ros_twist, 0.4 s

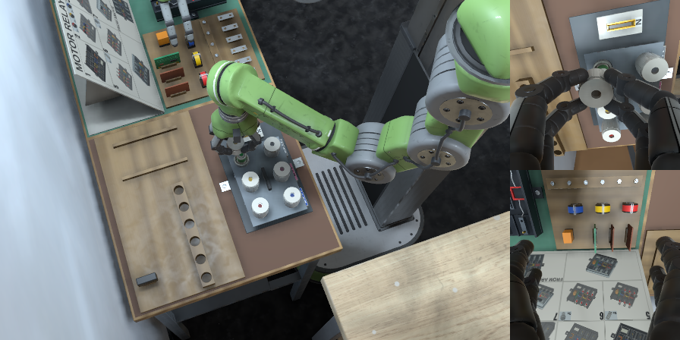R 415 -331 208, 0 0 -100, 0 100 0, 126, tips 18 -74 147, 18 74 147, -18 74 147, -18 -74 147. L 374 -19 120, 1 0 -100, -98 19 -1, 15, tips 19 16 145, 18 -15 145, -18 -16 145, -18 18 146. Base. Camera 513 488 1261, -13 -35 -93, -94 33 1

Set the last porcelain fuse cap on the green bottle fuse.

right_twist: {linear: {x: 0.000, y: 0.000, z: 0.000}, angular: {x: 0.00, y: 0.00, z: 0.00}}
right_gripper: {position: 0.126}
right_thumb: {thumb_x: 0.000, thumb_y: 0.000, thumb_z: 0.000}
right_index: {index_x: 0.000, index_y: 0.000, index_z: 0.000}
right_middle: {middle_x: 0.000, middle_y: 0.000, middle_z: 0.000}
right_ring: {ring_x: 0.000, ring_y: 0.000, ring_z: 0.000}
left_twist: {linear: {x: -0.023, y: 0.016, z: -0.031}, angular: {x: 0.00, y: 0.00, z: 0.50}}
left_gripper: {position: 0.001}
left_thumb: {thumb_x: 0.000, thumb_y: 0.000, thumb_z: 0.000}
left_index: {index_x: 0.000, index_y: 0.000, index_z: 0.000}
left_middle: {middle_x: 0.000, middle_y: 0.000, middle_z: 0.000}
left_ring: {ring_x: 0.000, ring_y: 0.000, ring_z: 0.000}
cmd_vel: {linear: {x: 0.000, y: 0.000}, angular: {z: 0.000}}
